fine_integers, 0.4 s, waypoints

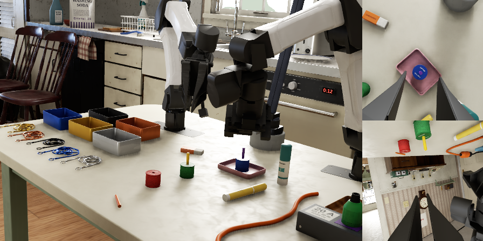R 308 -67 149, 85 40 -34, -44 90 -2, 14. L 248 62 113, -40 -25 -88, -51 86 -1, 50. Camera 1207 585 403, -77 -58 -25, -61 79 5
30756,-6721,14883,-4519,18795,2814,1376,24787,6187,11272,7033,-25739,1863,5008

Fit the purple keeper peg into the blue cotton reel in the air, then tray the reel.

done
